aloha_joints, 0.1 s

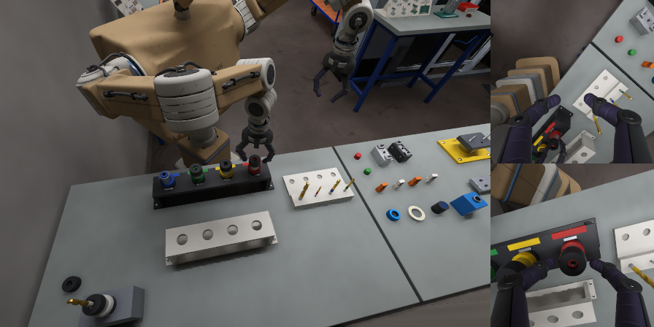R joints 111 2 -103 103 -73 17 161, 326 -62 155, -1 0 -100, 86 51 -1, 50, tips 0 -34 146, 0 33 147. L joints 135 16 -123 89 -74 42 -26, 418 210 291, 0 0 -100, 100 -3 0, 33, tips 0 25 146, 0 -25 147. Torso joints 548. Base. Camera 554 -449 738, -34 49 -81, 81 59 2
[2.362, 0.286, -2.144, 1.549, -1.286, 0.740, -0.445, 0.26, 0.000, 0.025, 0.146, 0.000, -0.025, 0.147, 1.936, 0.029, -1.800, 1.804, -1.278, 0.298, 2.810, 0.40, 0.000, -0.034, 0.146, 0.000, 0.033, 0.147, 0.548, 0.000, 0.000, 0.000]

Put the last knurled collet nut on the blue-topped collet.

[2.362, 0.286, -2.144, 1.549, -1.286, 0.740, -0.445, 0.27, 0.000, 0.026, 0.146, 0.000, -0.026, 0.147, 1.962, 0.034, -1.808, 1.814, -1.259, 0.314, 2.572, 0.40, 0.000, -0.034, 0.146, 0.000, 0.034, 0.147, 0.548, 0.000, 0.000, 0.000]
